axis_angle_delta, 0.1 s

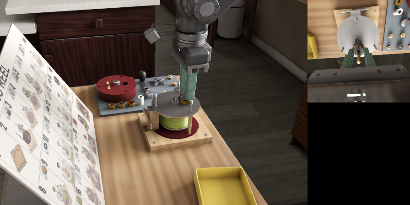R 547 110 111, 0 0 -100, 45 -89 0, 27. Camera 480 811 515, 17 -83 -53, -98 -21 1

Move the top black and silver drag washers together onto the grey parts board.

position: 0.0 0.0 0.9; gripper: 2.2
